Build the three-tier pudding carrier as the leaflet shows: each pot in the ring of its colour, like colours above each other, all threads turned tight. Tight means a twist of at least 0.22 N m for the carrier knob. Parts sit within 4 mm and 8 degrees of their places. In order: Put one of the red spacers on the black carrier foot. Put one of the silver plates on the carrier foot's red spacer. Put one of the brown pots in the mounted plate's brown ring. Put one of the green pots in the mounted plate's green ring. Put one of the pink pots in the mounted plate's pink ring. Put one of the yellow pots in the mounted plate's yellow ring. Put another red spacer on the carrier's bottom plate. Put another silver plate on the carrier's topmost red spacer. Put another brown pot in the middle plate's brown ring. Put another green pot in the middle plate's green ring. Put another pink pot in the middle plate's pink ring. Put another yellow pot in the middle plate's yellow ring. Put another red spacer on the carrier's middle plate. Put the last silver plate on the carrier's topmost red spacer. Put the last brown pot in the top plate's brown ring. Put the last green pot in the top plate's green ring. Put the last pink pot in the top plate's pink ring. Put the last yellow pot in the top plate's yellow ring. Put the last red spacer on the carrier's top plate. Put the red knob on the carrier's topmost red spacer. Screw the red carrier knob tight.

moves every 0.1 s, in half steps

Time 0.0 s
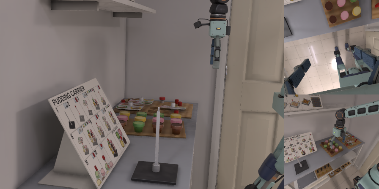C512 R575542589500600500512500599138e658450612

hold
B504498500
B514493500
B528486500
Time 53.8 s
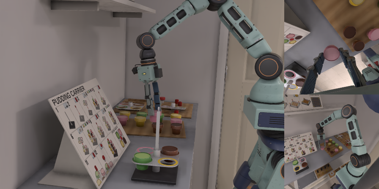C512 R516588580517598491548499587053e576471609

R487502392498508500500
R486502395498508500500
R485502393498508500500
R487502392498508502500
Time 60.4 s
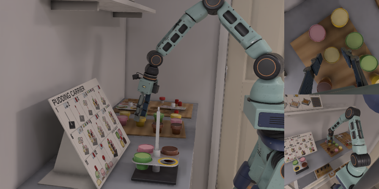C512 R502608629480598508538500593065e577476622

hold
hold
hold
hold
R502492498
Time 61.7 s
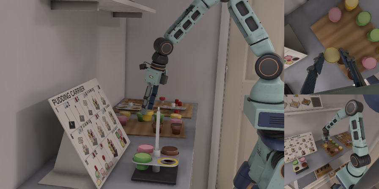C512 R510592601481598510543500590053e586463606

R529490400500504498500
R529492399498504498500
R529494399498506500500
R527492401500506500500
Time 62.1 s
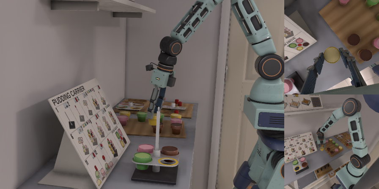C512 R517590579481598510547500588053e589460594

R527492401500506500500
R529492400498506498500
R529492400498504498500
R527492401498504500500e499504465
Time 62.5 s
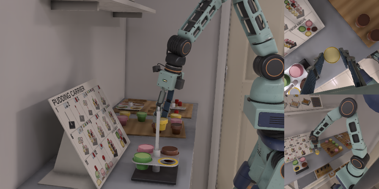C512 R523589557482598511551500586053e590459585

R529492399500506500500e495506464
R529492400500506500500
R529492399498506500500
R527492401498506500500
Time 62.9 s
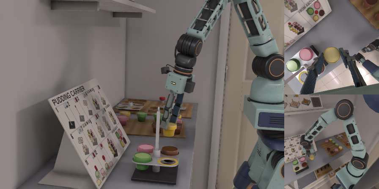C512 R529587535482598512555500583053e589461576

R525490399498506500500
R521492400500504498500
R516492397500504498500
R503492400498506500500
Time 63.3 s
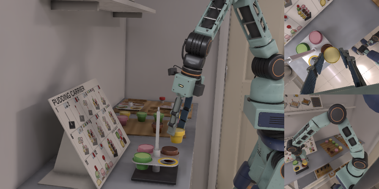C512 R533585512484598513558499581053e586465565

R488492398498506500500
R474498411498506500500e466546452
R461510428498506500500
R464522452
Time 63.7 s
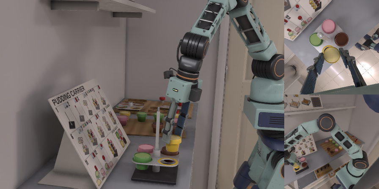C512 R527586494485598513562499578053e579476553

R481526475
R492520491498500502500
R498508500
hold
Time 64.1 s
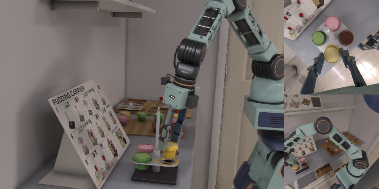C512 R525590492484598513562500578053e577480550

hold
hold
R500516500
R498532500
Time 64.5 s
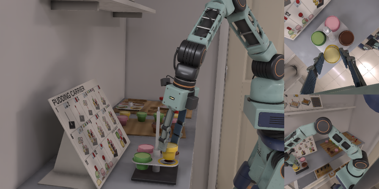C512 R525592493484598513562500578053e576480550

R498542500
R500540500
R500532500
R500522500500500500514
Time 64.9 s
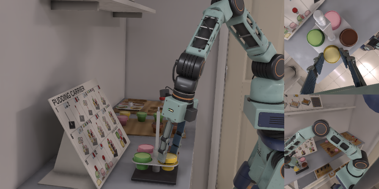C512 R525600493484598513562500578053e574484547

R500510500
hold
hold
R500496502
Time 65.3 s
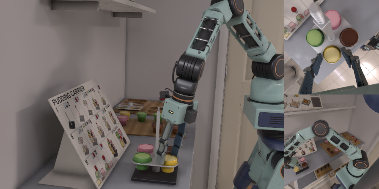C512 R525601493484598513562500578067e574484547

R505480503
R512464510
R535464534500500502500
R555476563
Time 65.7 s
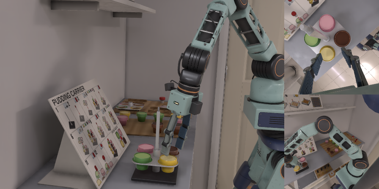C512 R530594498483598513562500578067e578478551

R551488586502502502500e537442552
R536498599e529452555
R523502606502502500500e529458555
R517500609502502500471
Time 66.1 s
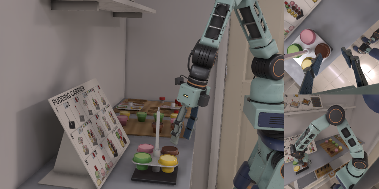C512 R538593520482597514563501578067e586466563

R513500609
R510500612502502500500
R509500610502502502500
R509500606
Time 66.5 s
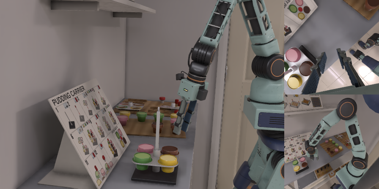C512 R540593544481597514564501577038e594459573

R507502609504502499500
R508502613504502499500
R507500611
R509498608502502502500
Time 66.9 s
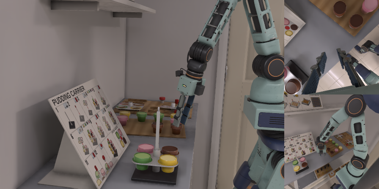C512 R542593568481597515565501576038e601455582

R509500608
R507500609504502501500
R507500611
R510500612
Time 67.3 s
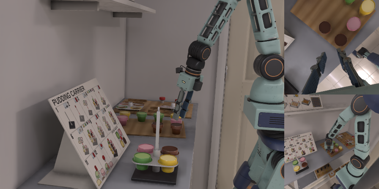C512 R544594592480597517565500576038e606453588

R510500612502502502500
R509500610
R507498609
R507498609504502501500
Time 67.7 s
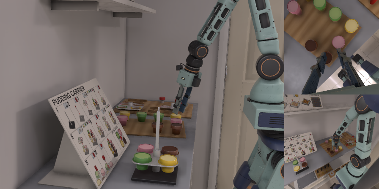C512 R546594616479596517566501575038e608452595

R508498613e502502542
R510498612
R510498612502502502500
R509500610
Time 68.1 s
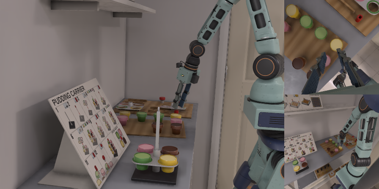C512 R548594641478596519567501574038e609453606

R509498610
R509498608502502502500
R509498608
R509500610
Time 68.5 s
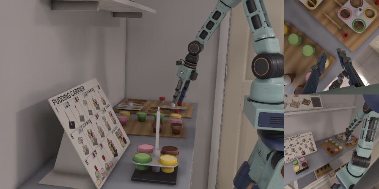C512 R550593665478596519567501574038e610457618

R510500612502502502500
R509498608
R509498608504502501500e518526562
R509500608e518530562
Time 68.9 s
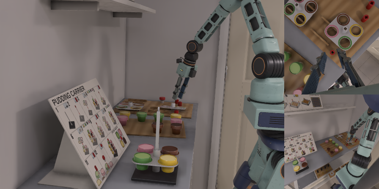C512 R552594689478595521568500573038e613462633

R510500612502502502500
R510498612502502502500
R509498608502502502500
R509500608502502502500
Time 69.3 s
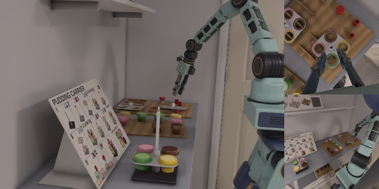C512 R554594713477595521569500573038e617471646

R509500608502502502500
R509500610505502503500
R509504608
R509508608502502502500
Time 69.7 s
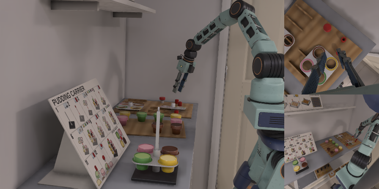C512 R556594737476594522569500572038e618482658

R507514600502502502500e502570551
R507520586
R505522556
R502522530502502502500
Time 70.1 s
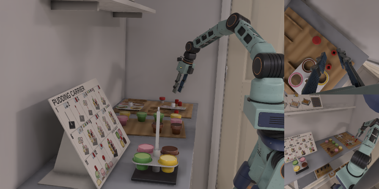C512 R557599753476594523570501572038e618497668

R500514510
hold
R500500500502500500500
hold
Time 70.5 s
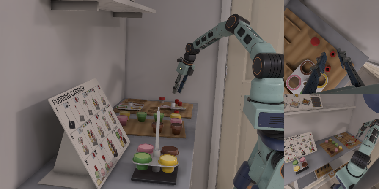C512 R558600754476594524570500571038e617499669

R500502500
R500512500
R500526500
R500540500
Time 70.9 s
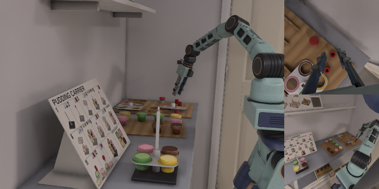C512 R558604754476594524570500571038e617500669

R500546500
R500538500
R500524500
R500510500
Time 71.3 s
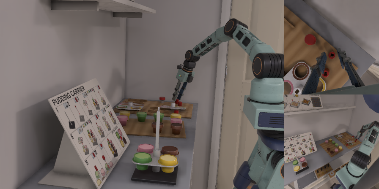C512 R558611754476594524570500571038e616504671

R500504500
hold
R500500500500500500475
hold
hold
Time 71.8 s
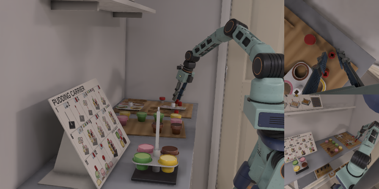C512 R558611754476594524570500571028e616504671

hold
hold
hold
R500490498
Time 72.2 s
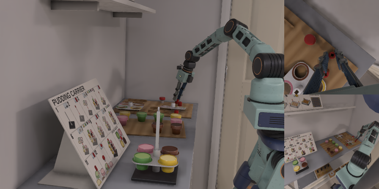C512 R558611754476594524570500571023e616504671

R498470492
R495450473500496500500
R488438447500492500500
R481440424500490500500
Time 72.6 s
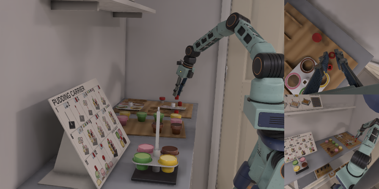C512 R556602748475594524568500573023e618495667

R476450407500488498500
R472462399498488498500e507436454
R472472398498486498500
R474480397498486500500
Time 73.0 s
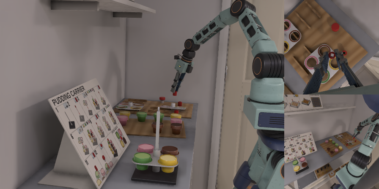C512 R551592727473594522561499579023e619479656

R473482393498486500500
R473482393498486498500
R471482396498486498500
R471482396498486500500
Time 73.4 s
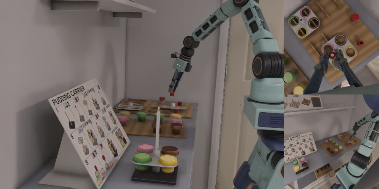C512 R545588703471594519553499585023e618469644

R473482395498486500500
R473482393498486498500
R472482398498486498500
R471482396498486500500e499476455
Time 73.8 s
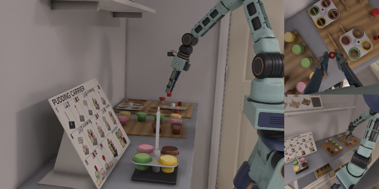C512 R539584680469594515544499590023e616461632

R473482395500486500500e501476455
R473482395500486500500
R473482395498486500500
R473484395498486500500
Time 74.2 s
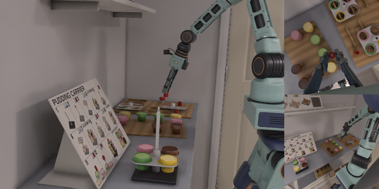C512 R533580657468594512534499594023e616456621

R473482395498486498500
R471482396498486498500
R471482396498486500500
R473482395500486500500
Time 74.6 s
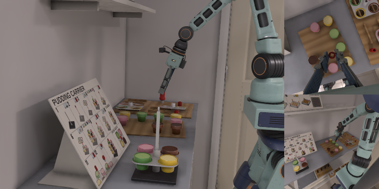C512 R527576634467594509524500597023e615453611

R473482395500486500500
R473482395498486500500
R474482397498486500500
R473482395498486500500
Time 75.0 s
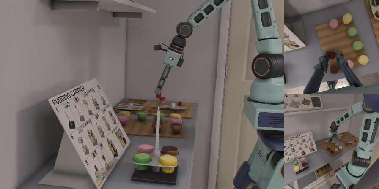C512 R521572611466594505514499599023e614452603

R473482395498486500500
R471482396500486500500
R471482396500488500500e477506496
R471482394498488500500
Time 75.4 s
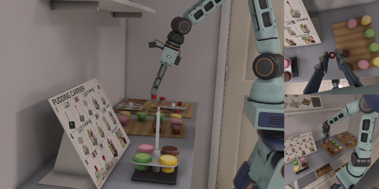C512 R515568587466594502504499600023e610452600

R473482395498486500500
R473480395498486500500
R473480395498486500500
R473482393498486502500
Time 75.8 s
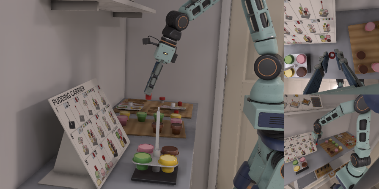C512 R509563564467594498494500600023e602455598

R473482393498486502500
R473480395498486500500
R474480397500486500500e446524482
R477480392500486500500e444526476
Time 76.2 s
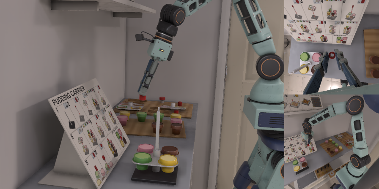C512 R503559541467594495483499599023e590459594

R483480393498484502500e453526470
R500476398498482502500
R524470406498480500500
R549468427498478500500
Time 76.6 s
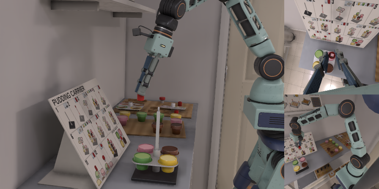C512 R503554518468594490470500595023e583463587

R570472464500480502500
R572480492500484500500
R552488506
R526496507500496498500
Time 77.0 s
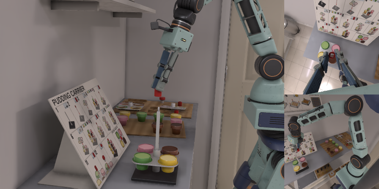C512 R517549514468594487460499592023e593458588

R511500502
hold
hold
hold
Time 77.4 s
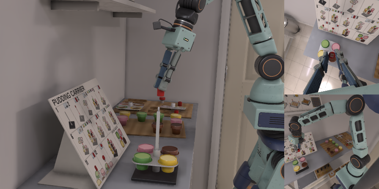C512 R518549514469594486459500591023e594457588

R497504482
R493508465
R491518453
R492526451
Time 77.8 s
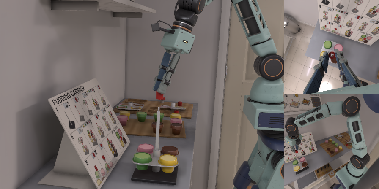C512 R517551508469594486459500591023e589460585

R496532468
R498534490e481510496
R500530502
R500526502
